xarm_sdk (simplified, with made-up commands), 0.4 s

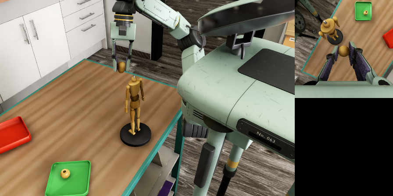R 510 94 281, -18 29 -94, 71 70 9, 28. Base. Camera -71 600 741, 52 -58 -62, -74 -68 1
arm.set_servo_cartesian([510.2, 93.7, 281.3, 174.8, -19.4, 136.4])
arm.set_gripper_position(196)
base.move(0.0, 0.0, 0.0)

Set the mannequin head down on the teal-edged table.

arm.set_servo_cartesian([553.4, 132.3, 198.8, 175.7, -19.4, 121.0])
arm.set_gripper_position(131)
base.move(-0.2, 0.1, 0.0)
